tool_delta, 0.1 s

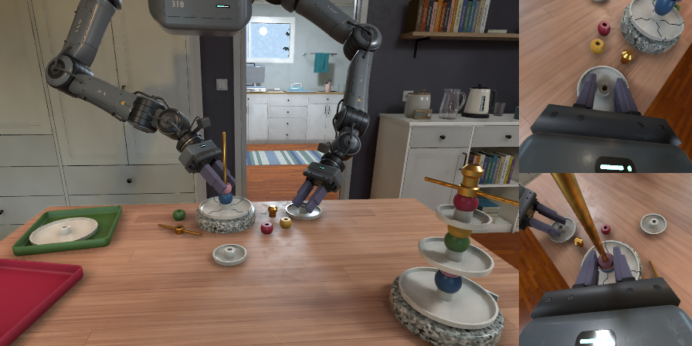R -81 261 726, 66 64 -39, -51 0 -86, 29. L 120 329 767, -59 64 -48, -63 0 77, 34. Base. Camera 1186, 0 30 95, 100 -1 0

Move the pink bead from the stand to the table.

R516500487500500500483 L507500481500500500500 B500500500
